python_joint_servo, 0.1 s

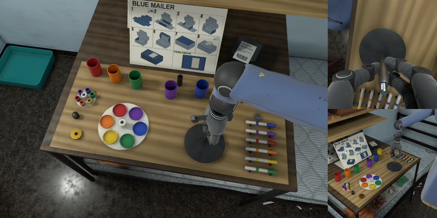R joints 103 60 -115 123 -76 -3 150, 605 -370 915, 1 -1 -100, 100 2 1, 0, tips 0 -14 177, 15 14 178, -15 2 175. Torso joints 729. Base. Camera 268 -207 1797, 44 1 -90, 0 -100 -1
arm.servo_j([1.794, 1.052, -2.004, 2.144, -1.319, -0.050, 2.619])
arm.gripper.move(0.000)
arm.move_thumb(0.000, -0.014, 0.177)
arm.move_index(0.015, 0.014, 0.178)
arm.move_middle(-0.015, 0.002, 0.175)
torso.move(0.729)
base.move(0.000, 0.000, 0.000)

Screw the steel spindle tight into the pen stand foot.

arm.servo_j([1.780, 1.059, -1.985, 2.144, -1.322, -0.047, 2.875])
arm.gripper.move(0.002)
arm.move_thumb(0.000, -0.016, 0.177)
arm.move_index(0.015, 0.016, 0.178)
arm.move_middle(-0.015, 0.004, 0.175)
